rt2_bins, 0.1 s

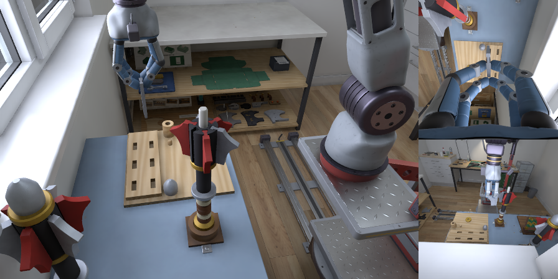R 839 -42 386, 1 1 -100, 100 8 1, 2, tips 19 -8 145, 18 10 145, -18 7 146, -18 -4 146. Base. Camera 791 545 686, -13 -77 -63, -99 16 1

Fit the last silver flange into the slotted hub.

0 129 135 133 129 128 155 255 128 128 128 128 128 128 128 128 128 128 128 128 128 128 128
